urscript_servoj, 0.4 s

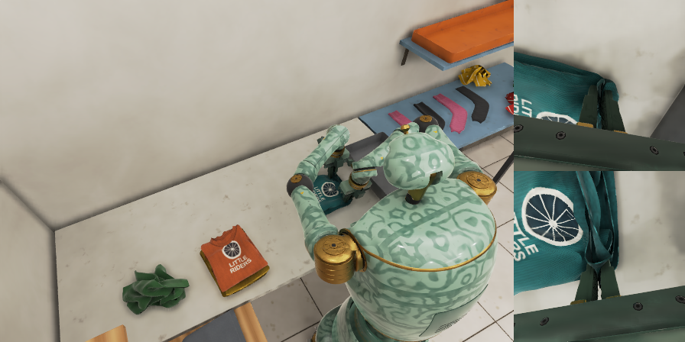R joints 102 24 -99 127 -138 98 78, 399 -47 824, 16 6 -99, -6 -100 -7, 6. L joints 90 -7 -78 60 118 -125 -74, 534 -63 824, -10 6 -99, -6 -100 -6, 7. Torso joints 209. Base. Camera -192 550 1914, 62 -23 -75, -42 -91 -6
servoj([1.7777, 0.4256, -1.7364, 2.2181, -2.4050, 1.7104, 1.3666]) # right
rq_move(240) # right
servoj([1.5710, -0.1279, -1.3554, 1.0447, 2.0593, -2.1799, -1.2918]) # left
rq_move(238) # left
set_torso([0.209])
set_base([0.000, 0.000, 0.0000])

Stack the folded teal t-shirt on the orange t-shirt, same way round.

servoj([1.8463, 0.4033, -1.6630, 2.2152, -2.3160, 1.7675, 1.3424]) # right
rq_move(255) # right
servoj([1.6505, -0.0922, -1.3542, 1.1015, 2.1870, -2.2495, -1.2181]) # left
set_base([0.000, 0.000, -0.0003])
